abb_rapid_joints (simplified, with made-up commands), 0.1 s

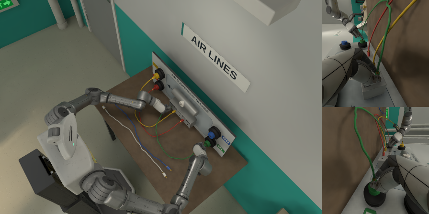R joints 34 51 -36 86 95 -36 -106, 756 -298 872, 79 9 -61, -11 99 0, 0, tips 17 40 135, 17 63 137, 7 49 67, -11 47 60. L joints 40 35 -52 90 46 -28 -58, 760 84 864, 79 -6 -61, 8 100 0, 1, tips 16 -37 135, 17 -61 137, 7 -49 68, -11 -47 60. Torso joints 760. Base. Camera 131 -602 2493, 31 39 -87, 80 -61 1
T_ROB_R: MoveAbsJ [34.3,51.1,-36.2,85.6,95.5,-35.8,-106.0], v10, fine, tool0;
T_ROB_R: g_MoveTo 0.0;
T_ROB_R: Set_thumb [16.8,40.3,134.5];
T_ROB_R: Set_index [16.7,63.2,137.4];
T_ROB_R: Set_middle [7.1,49.3,67.5];
T_ROB_R: Set_ring [-10.9,47.3,59.8];
T_ROB_L: MoveAbsJ [40.1,34.5,-51.9,89.6,46.2,-28.3,-58.2], v10, fine, tool0;
T_ROB_L: g_MoveTo 1.3;
T_ROB_L: Set_thumb [16.3,-37.4,135.4];
T_ROB_L: Set_index [17.5,-60.5,136.9];
T_ROB_L: Set_middle [7.1,-49.3,67.5];
T_ROB_L: Set_ring [-10.9,-47.0,60.2];
Set_torso [760.0];
Set_base [0.0,0.0,0.0];

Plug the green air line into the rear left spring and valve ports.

T_ROB_R: MoveAbsJ [36.3,48.9,-35.2,80.6,98.0,-37.9,-110.5], v200, fine, tool0;
T_ROB_R: Set_thumb [22.8,80.3,113.5];
T_ROB_R: Set_index [26.7,17.2,111.5];
T_ROB_R: Set_middle [7.1,49.2,67.5];
T_ROB_R: Set_ring [-10.9,46.9,59.0];
T_ROB_L: MoveAbsJ [43.2,34.7,-54.1,85.8,51.9,-25.7,-61.7], v200, fine, tool0;
T_ROB_L: g_MoveTo 0.0;
T_ROB_L: Set_thumb [23.1,-79.8,114.2];
T_ROB_L: Set_index [26.2,-16.8,111.7];
T_ROB_L: Set_middle [7.1,-49.3,67.6];
T_ROB_L: Set_ring [-10.9,-46.9,60.3];
Set_base [-0.2,0.0,0.0];
